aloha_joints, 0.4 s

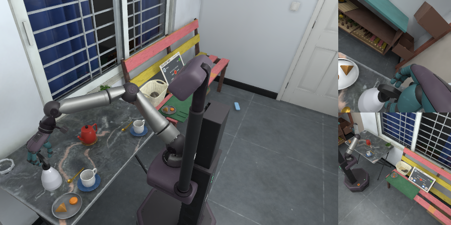R joints 1 53 70 64 -31 58 -30, 530 408 926, 0 0 -100, 13 99 0, 39, tips 15 19 124, 23 74 125, 6 73 126, -10 40 66, -21 39 59. Torso joints 501. Base. Camera -242 782 1771, 33 -71 -62, -88 -46 7
[0.010, 0.922, 1.224, 1.121, -0.540, 1.009, -0.529, 0.41, 0.015, 0.019, 0.124, 0.023, 0.074, 0.125, 0.006, 0.073, 0.126, -0.010, 0.040, 0.066, -0.021, 0.039, 0.059, 0.501, 0.000, 0.000, 0.000]

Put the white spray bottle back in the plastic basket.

[0.009, 0.922, 1.223, 1.119, -0.540, 1.009, -0.529, 0.28, 0.015, 0.027, 0.124, 0.024, 0.067, 0.126, 0.006, 0.067, 0.126, -0.010, 0.041, 0.066, -0.021, 0.039, 0.060, 0.501, 0.000, 0.000, 0.000]
